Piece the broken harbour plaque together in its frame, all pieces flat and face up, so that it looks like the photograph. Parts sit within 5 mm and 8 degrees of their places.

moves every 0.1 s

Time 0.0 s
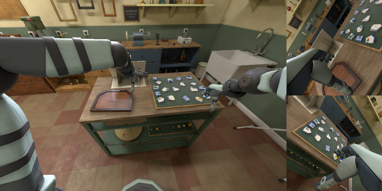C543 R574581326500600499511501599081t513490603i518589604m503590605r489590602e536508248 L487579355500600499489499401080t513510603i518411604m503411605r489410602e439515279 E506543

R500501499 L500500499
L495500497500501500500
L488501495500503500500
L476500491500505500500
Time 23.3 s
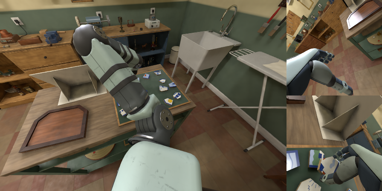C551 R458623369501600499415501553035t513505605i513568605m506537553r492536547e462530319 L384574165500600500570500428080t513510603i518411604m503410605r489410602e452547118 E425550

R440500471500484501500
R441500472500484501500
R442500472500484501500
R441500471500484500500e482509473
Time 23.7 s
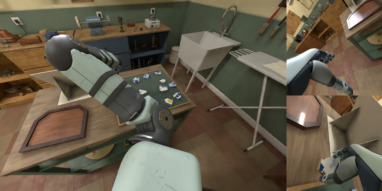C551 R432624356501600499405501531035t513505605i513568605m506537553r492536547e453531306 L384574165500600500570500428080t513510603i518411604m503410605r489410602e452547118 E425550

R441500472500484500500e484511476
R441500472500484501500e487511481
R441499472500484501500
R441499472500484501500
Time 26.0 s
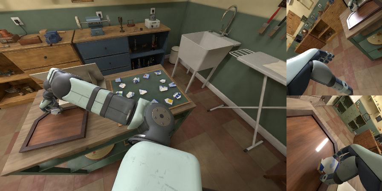C551 R365630325500600500405500470035t513505605i513568605m506537553r492536547e441556305 L384574165500600500570500428080t513510603i518411604m503410605r489410602e452547118 E425550

R499500498500501500500
R498502496500502501500
R499505496
R501508499
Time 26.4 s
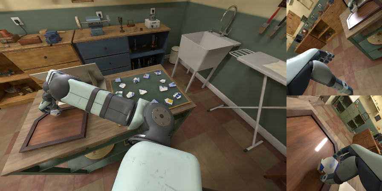C551 R364631324500600500404500472035t513505605i513568605m506537553r492536547e440556303 L384574165500600500570500428080t513510603i518411604m503410605r489410602e452547118 E425550

R501509501
R501508501
R501507500
R501507500
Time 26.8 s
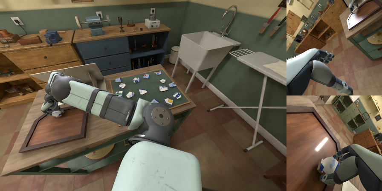C551 R364634324500600500404500472035t513505605i513568605m506537553r492536547e440558304 L384574165500600500570500428080t513510603i518411604m503410605r489410602e452547118 E425550

R501507500
R501507500
R501504501
R501502502
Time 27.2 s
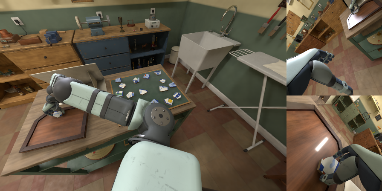C551 R364636324500600500404500472035t513505605i513568605m506537553r492536547e440560304 L384574165500600500570500428080t513510603i518411604m503410605r489410602e452547118 E425550

R501500502
hold
hold
hold
R501501501t500506500i500494499
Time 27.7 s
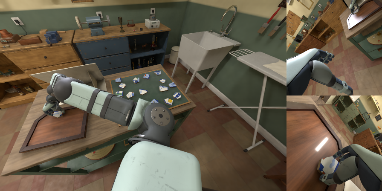C551 R364636324500600500404500472035t513505605i513568605m506537553r492536547e440560305 L384574165500600500570500428080t513510603i518411604m503410605r489410602e452547118 E425550

Rt499500500i499500500
Rt500499500i500501500
hold
Rt500499500i500501500
Rt500499500i500501500
Rt500495500i500504500
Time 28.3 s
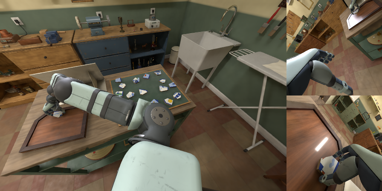C551 R364636325500600500404500472039t513503605i513570605m506537553r492536547e440560305 L384574165500600500570500428080t513510603i518411604m503410605r489410602e452547118 E425550

Rt500496500
Rt500499500i500504500m500499502r500499502
Ri500504500m500500505r500499504
Rt499503500r500500505
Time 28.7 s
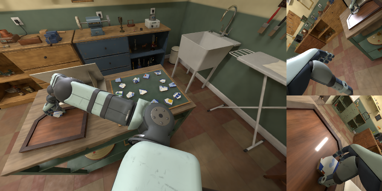C551 R364636325500600500404500472044t513500604i513575606m506537555r492535549e440560305 L384574165500600500570500428080t513510603i518411604m503410605r489410602e452547118 E425550

Rm500500505r500499505
Rm500500504r500499504
Ri499500500m500499504r500499503
Rr500500502
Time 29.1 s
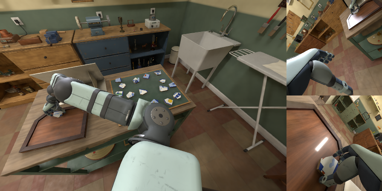C551 R364636325500600500404500472042t512502604i513577606m506537561r492534554e440560305 L384574165500600500570500428080t513510603i518411604m503410605r489410602e452547118 E425550

R501496500
R501488499
R507479500
R518472503500499500500
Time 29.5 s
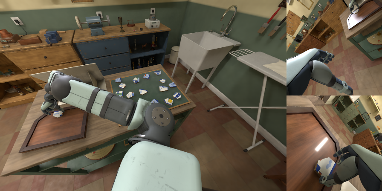C551 R365631324500600500404500472042t512502604i512577606m506536562r492534555e440556303 L384574165500600500570500428080t513510603i518411604m503410605r489410602e452547118 E425550

R535474508500497500500
R553485512500496499500e508472488
R562495516500495499500
R564499520500493500500e511481508
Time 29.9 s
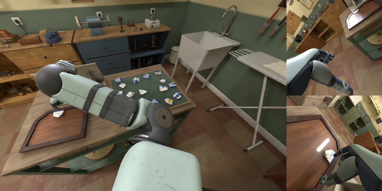C551 R382623328500600500405500468042t512502604i512577606m506536562r492534555e444544299 L384574165500600500570500428080t513510603i518411604m503410605r489410602e452547118 E425550

R564501525500491500500e520477526
R563502528500490499500e529476541
R561502531500488499500e536480548
R558502535500486499500e536490549
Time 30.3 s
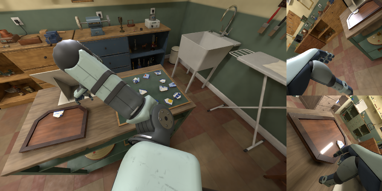C551 R412623341499600501412500453042t512502604i512577606m506536562r492534555e455534314 L384574165500600500570500428080t513510603i518411604m503410605r489410602e452547118 E425550

R555502538500484499500e539498549
R552501541500483499500e542504549
R549501544500482499500e544512547
R545501546500481500500e547521547
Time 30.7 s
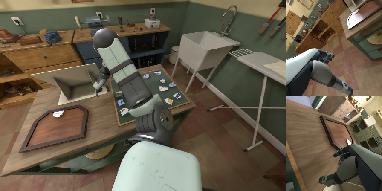C551 R435623359500600501426500432042t512502604i512577606m506536562r492534555e474536335 L384574165500600500570500428080t513510603i518411604m503410605r489410602e452547118 E425550

R541502547500480500500e550531545
R537502548500479499500e551542541
R533504546500481499500e546552534
R530507542501484499500
